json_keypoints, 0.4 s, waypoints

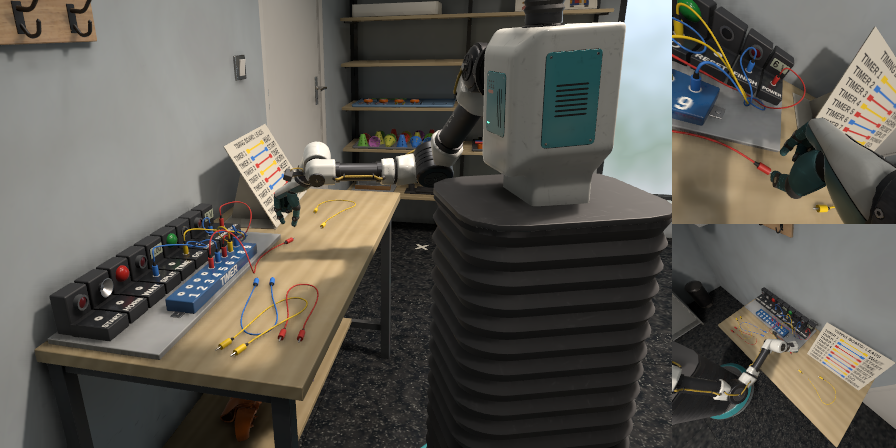R 464 -551 789, 0 0 -100, 76 -65 0, 14, tips 15 26 124, 15 67 126, 6 43 75, -10 40 66, -21 39 59. Base. Camera 456 934 1307, -8 -94 -34, -99 10 -3
{"arm": {"points": [465.0, -550.7, 908.7, 451.5, -539.6, 788.7, 477.3, -562.0, 788.6], "thumb": [15.1, 26.3, 124.4], "index": [15.3, 67.4, 125.6], "middle": [6.1, 43.5, 74.6], "ring": [-10.0, 40.4, 66.0], "little": [-21.1, 39.3, 59.4]}, "base": [0.0, 0.0, 0.000]}

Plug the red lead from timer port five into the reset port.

{"arm": {"points": [463.6, -552.6, 853.6, 450.7, -540.5, 733.7, 476.5, -562.5, 733.5], "thumb": [14.9, 26.3, 124.4], "index": [15.1, 67.3, 125.6], "middle": [6.2, 43.3, 74.1], "ring": [-10.2, 40.3, 65.3], "little": [-21.4, 39.3, 58.7]}}
